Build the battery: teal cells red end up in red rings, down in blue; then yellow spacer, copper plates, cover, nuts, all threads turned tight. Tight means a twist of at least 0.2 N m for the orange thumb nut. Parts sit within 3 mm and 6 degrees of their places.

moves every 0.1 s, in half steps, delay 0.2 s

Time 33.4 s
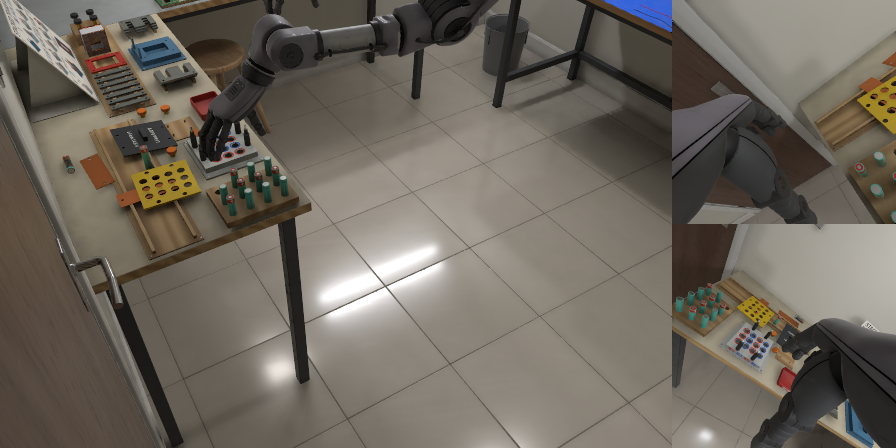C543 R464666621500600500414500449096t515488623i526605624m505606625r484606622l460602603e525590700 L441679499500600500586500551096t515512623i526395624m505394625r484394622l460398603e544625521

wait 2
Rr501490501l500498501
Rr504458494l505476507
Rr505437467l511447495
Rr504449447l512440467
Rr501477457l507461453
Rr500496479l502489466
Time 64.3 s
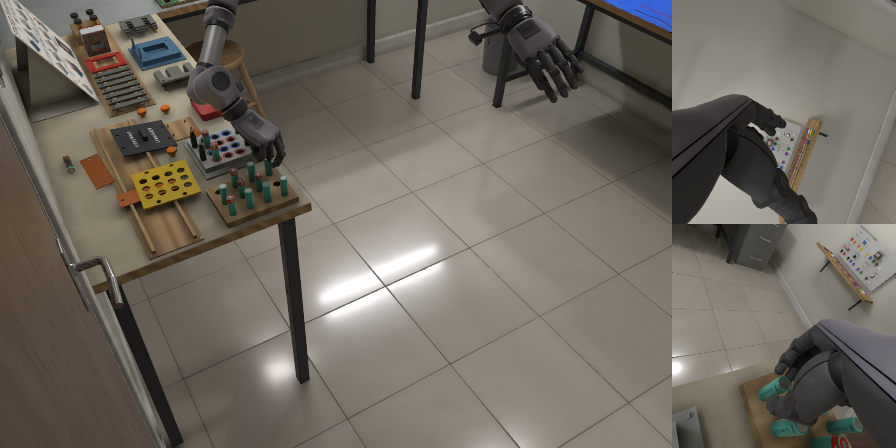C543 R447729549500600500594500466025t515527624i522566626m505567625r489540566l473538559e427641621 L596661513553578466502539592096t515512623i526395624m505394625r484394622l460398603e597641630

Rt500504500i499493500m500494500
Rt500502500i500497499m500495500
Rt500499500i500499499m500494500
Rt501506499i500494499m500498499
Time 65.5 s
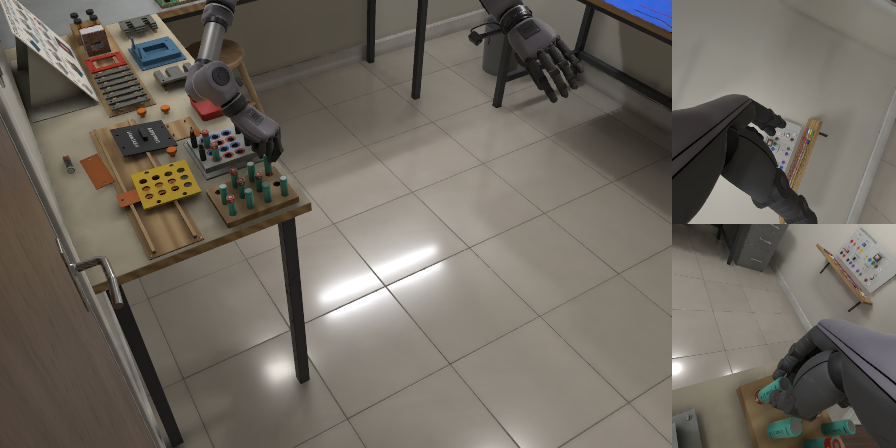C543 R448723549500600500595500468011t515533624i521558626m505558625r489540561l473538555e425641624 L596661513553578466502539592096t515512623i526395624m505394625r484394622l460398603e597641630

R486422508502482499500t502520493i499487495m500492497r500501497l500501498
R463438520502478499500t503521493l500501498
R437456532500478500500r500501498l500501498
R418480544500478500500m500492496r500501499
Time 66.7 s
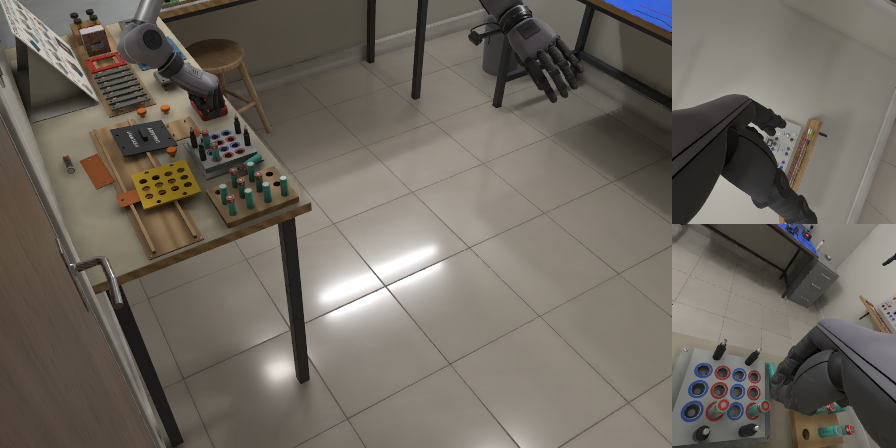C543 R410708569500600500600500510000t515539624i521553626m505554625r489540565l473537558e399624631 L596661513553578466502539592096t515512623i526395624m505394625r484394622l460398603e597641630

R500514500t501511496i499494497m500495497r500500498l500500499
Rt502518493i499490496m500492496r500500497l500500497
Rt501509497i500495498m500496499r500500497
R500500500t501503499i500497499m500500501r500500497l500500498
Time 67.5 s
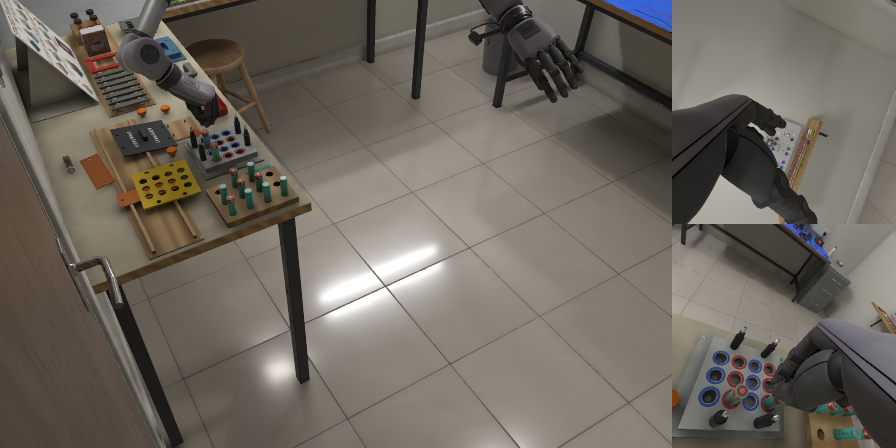C543 R408715570500600500599500516000t515541624i521551626m505550625r489540561l473538555e402627626 L596661513553578466502539592096t515512623i526395624m505394625r484394622l460398603e597641630

Rt499469503i503534503m500488469r500500502l500500501
Rt497458501i504545499m500492460r500500504l500499503
Rt501465498m500503465r500500505l500499505
Rt502477497i502520496
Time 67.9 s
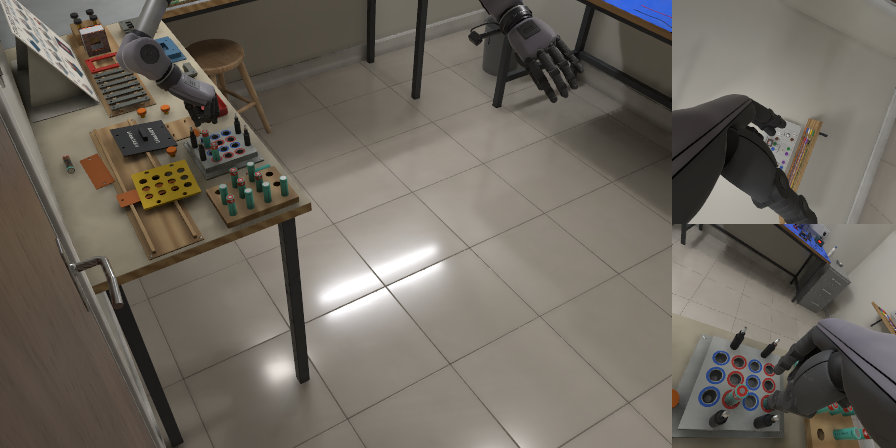C543 R408715570500600500599500516021t514521627i523576629m505538602r489540562l473538555e402627626 L596661513553578466502539592096t515512623i526395624m505394625r484394622l460398603e597641630

Rt502486497
Rm500501497
Ri500502499
R502500499t500502501i500497501m500500499
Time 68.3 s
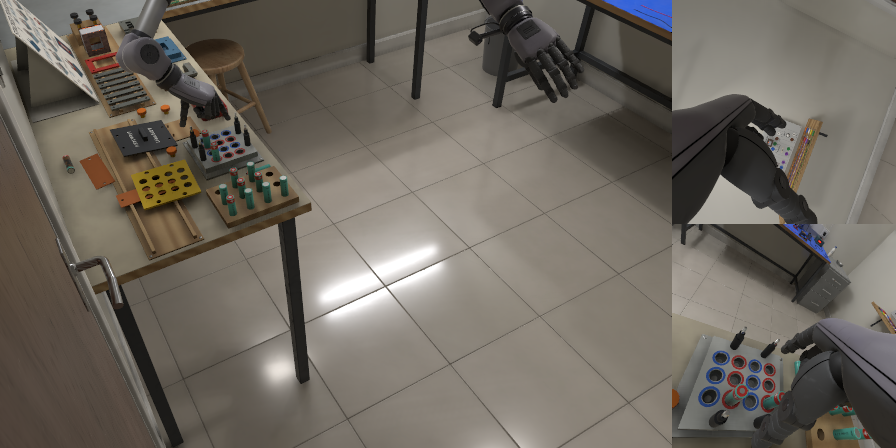C543 R408715570500600500599500516069t515490624i526604625m505543576r489540566l473537559e402627626 L596661513553578466502539592096t515512623i526395624m505394625r484394622l460398603e597641630

R509500496500498500500t500506501i500494501
R522500489500496500500t500509501i499491501
R542500479500494500500t500511501i499490500
R559500469500490500500t500508501i500496500
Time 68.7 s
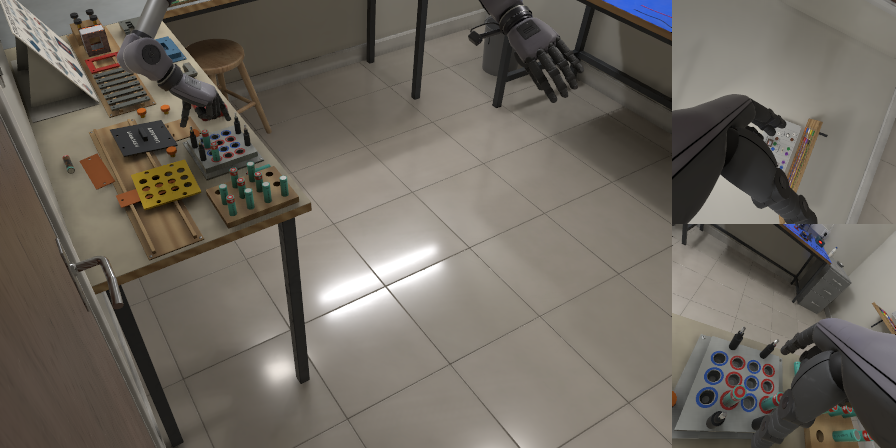C543 R409715570500600500599500517065t515491624i525599626m505543574r489540566l473537559e402627626 L596661513553578466502539592096t515512623i526395624m505394625r484394622l460398603e597641630

R571502462499488498500t500504502i500496501m500500499r500500499l500500499
R577504460499486498500t500494499i500499500m500501500r500500501l500500501
R576520461502484499500t500496498i500498499m500500501r500500501l500500501
R567540466502484499500t500501498i500499499m500500501r500500501l500500501
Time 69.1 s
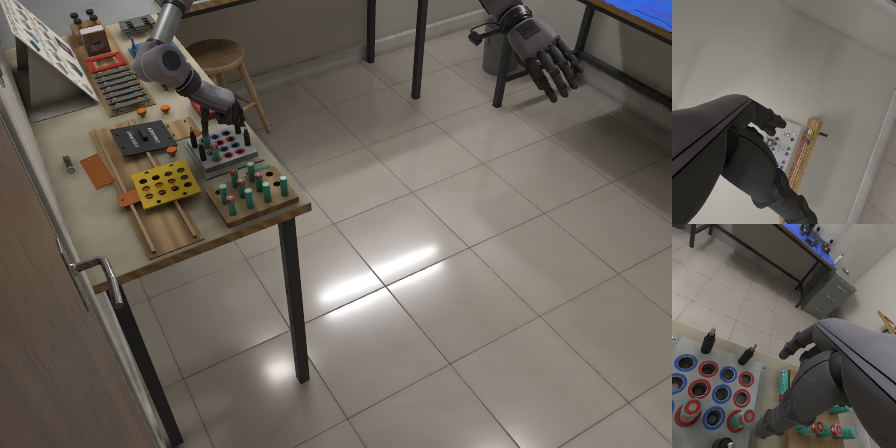C543 R422715563500600500597500524052t515501626i525592626m505543574r489540565l473537559e408632622 L596661513553578466502539592096t515512623i526395624m505394625r484394622l460398603e597641630

R557550470500484500500t500504500
R547552475500484500500t500508501i499490500m500500498r500500498l500500498
R534542482500488500500t500501500i500499500m500500499r500500499l500500499
R522530489500492500500t499502499
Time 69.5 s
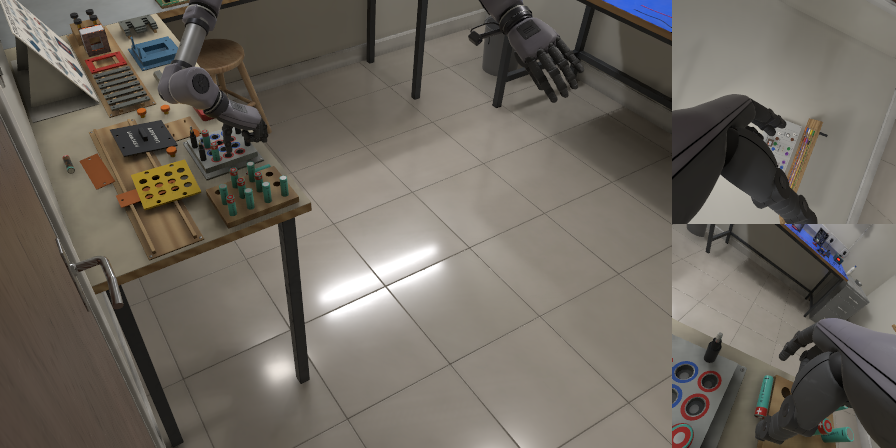C543 R438726555501600501593499537050t515501625i524588626m505544574r489540566l473537560e423639608 L596661513553578466502539592096t515512623i526395624m505394625r484394622l460398603e597641630

R509516496m500500501r500500501l500500501
hold
R500500500
hold
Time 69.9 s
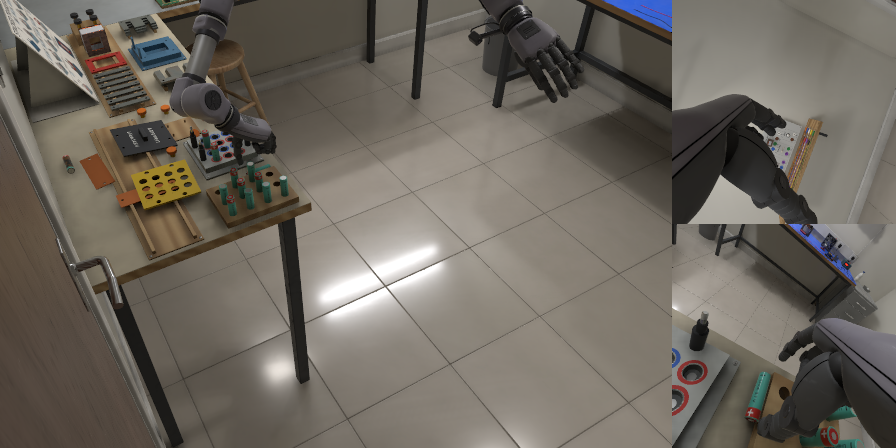C543 R441730553501600501591499541048t515503624i524589626m505544574r489540566l473537560e427639604 L596661513553578466502539592096t515512623i526395624m505394625r484394622l460398603e597641630

hold
R500508500
R501518502
R501526502
R500532503
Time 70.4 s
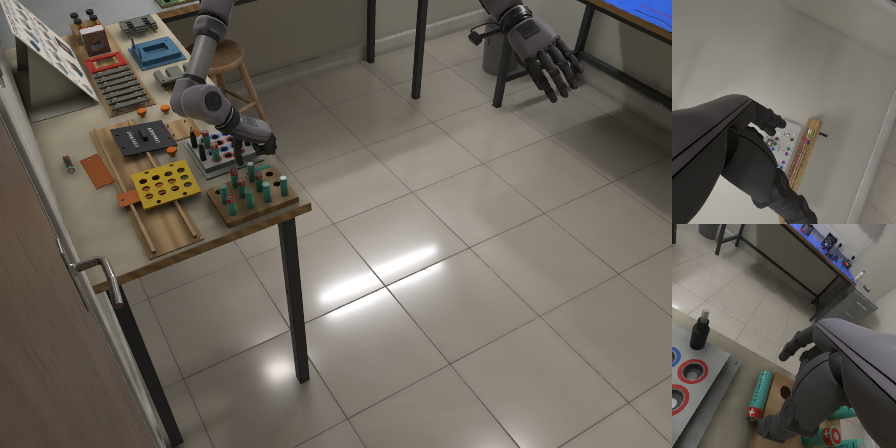C543 R441731553501600501591499541048t515503624i524589626m505544574r489540566l473537560e427639603 L596661513553578466502539592096t515512623i526395624m505394625r484394622l460398603e597641630

R501532502500502500500
R500528500
R500524500
R500518500
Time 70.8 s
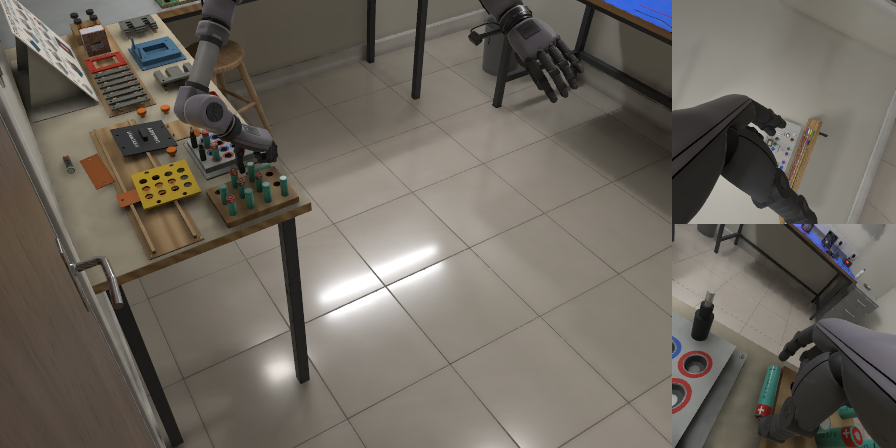C543 R441738554501600501592499540048t515503624i524589626m505544574r489540566l473537560e429638598 L596661513553578466502539592096t515512623i526395624m505394625r484394622l460398603e597641630

R500510500
R500504500
hold
hold
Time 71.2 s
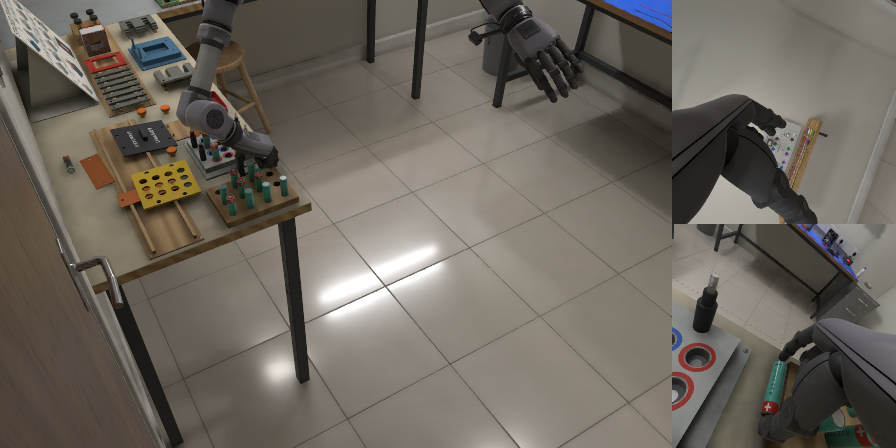C543 R441741554501600501592499540048t515503624i524589626m505544574r489540566l473537560e430637592 L596661513553578466502539592096t515512623i526395624m505394625r484394622l460398603e597641630

Rt501503500i500497500
Rt500505500i499494500
Rt500505500
Rt500505500i499495500
Rt500501500i500499500
Rt501505500i500495500m500500499r500500499l500500499
Rt500509500i499490499m500500497r500500497l500500497
Rt501512500i499488499
Rm500500497r500500497l500500497
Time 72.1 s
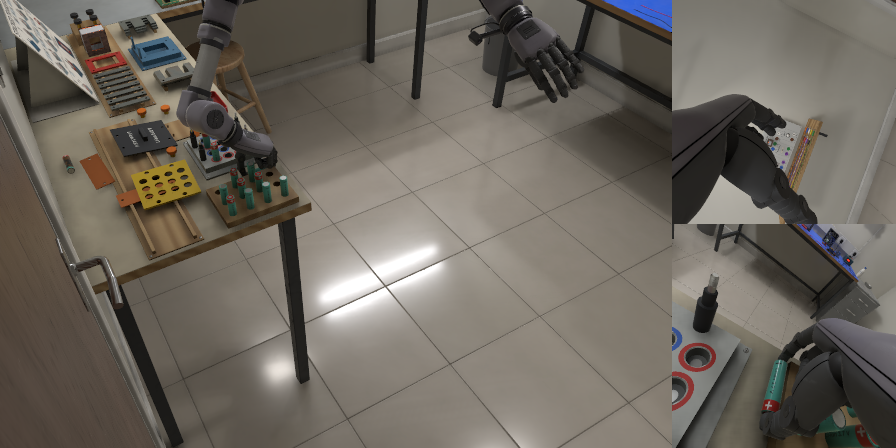C543 R441741554501600501592499540042t515508624i524584626m505544574r489540566l473537559e430637592 L596661513553578466502539592096t515512623i526395624m505394625r484394622l460398603e597641630

Rt501513499i499488499m500500497r500500497l500500498
Rm500500497l500500498
Rm500500497r500500497l500500498
R500498500m500500497l500500498
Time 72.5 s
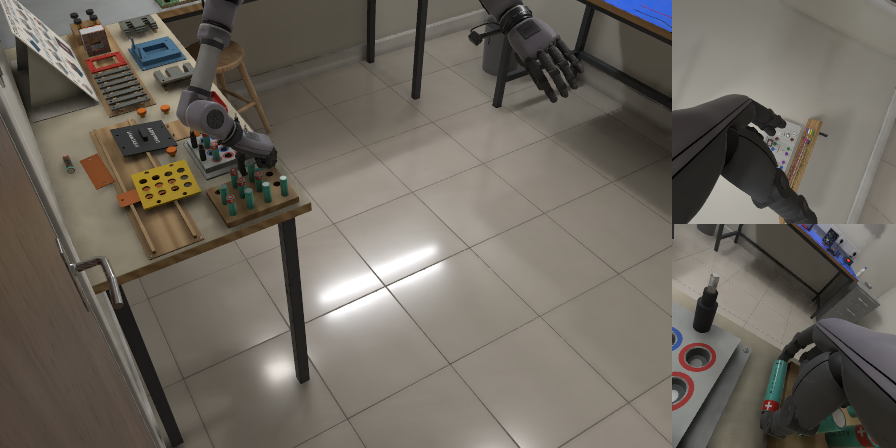C543 R441741554501600501592499540040t515508624i524583625m505544570r489540562l473537556e430637593 L596661513553578466502539592096t515512623i526395624m505394625r484394622l460398603e597641630

R500492500t501512500m500500497r500501497l500501498
R501490504
R505492514m500500497r500501498l500501498
R509496526
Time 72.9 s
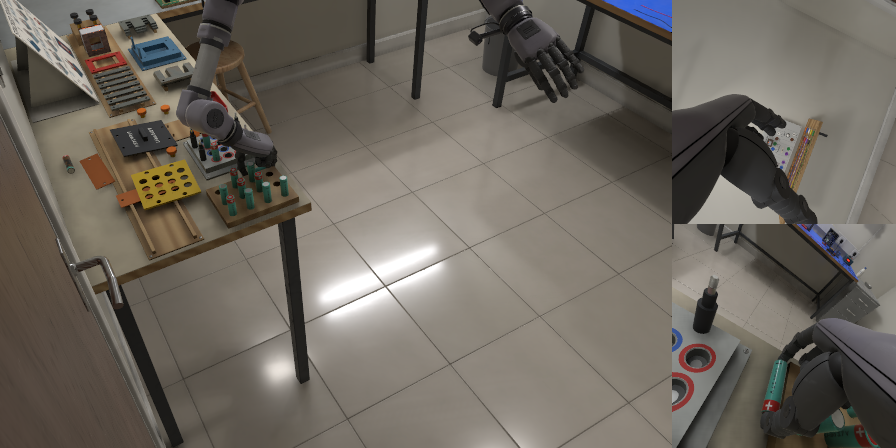C543 R441740554501600501592499540040t514508624i524583625m505544566r488541558l473538553e429638595 L596661513553578466502539592096t515512623i526395624m505394625r484394622l460398603e597641630

R511498532t502512499m500501498r500501498l500501499
R510500530
R509502526
R507506520
